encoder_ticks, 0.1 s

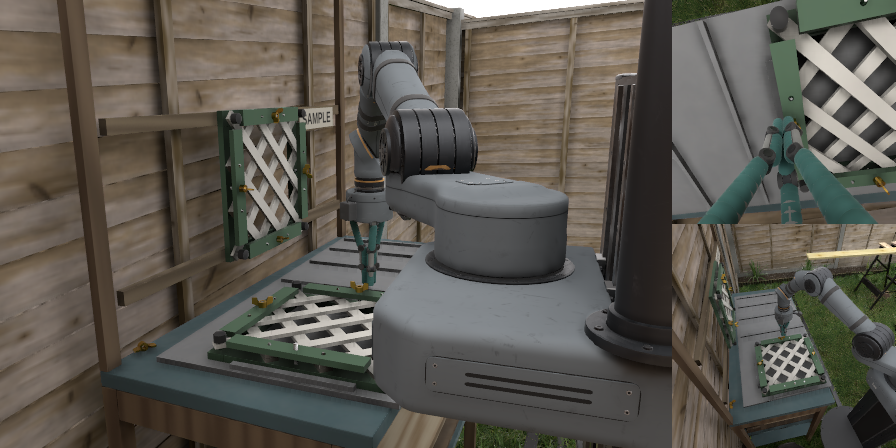R joints 50 15 60 75 -14 52 -108, 357 -537 79, 1 -1 -100, -49 87 -1, 2. Torso joints 865. Base. Camera 27 612 476, 32 -92 -22, -94 -33 -1
2619,2214,2734,2898,1893,2637,825,2,865,0,0,2048

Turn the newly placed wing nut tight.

2603,2221,2695,2993,1905,2574,770,0,865,0,0,2048
